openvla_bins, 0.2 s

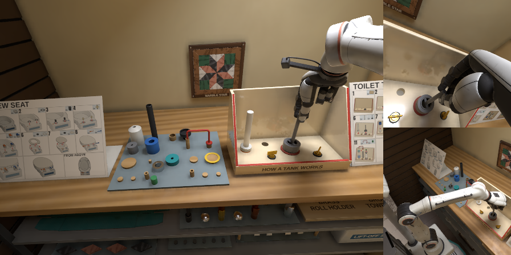R 378 -43 657, 5 82 57, 40 -54 74, 0, tips 20 54 177, 34 78 179, 9 73 176, -14 61 79, -31 59 72. Base. Camera 531, -5 -84 -54

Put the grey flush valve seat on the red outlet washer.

128 128 127 128 159 148 0 128 128 128 128 128 128 128 128 128 128 128 128 128 128 128 128 128 128
